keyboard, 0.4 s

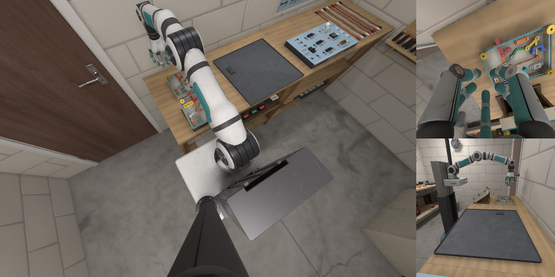R -277 632 757, 0 100 0, 70 0 -72, 39, tips 0 -27 146, 26 -8 146, 16 22 146, -16 22 147, -25 -9 146. Base. Camera 825, 0 93 36, 100 0 0

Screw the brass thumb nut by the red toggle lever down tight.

> d20 r19 s34
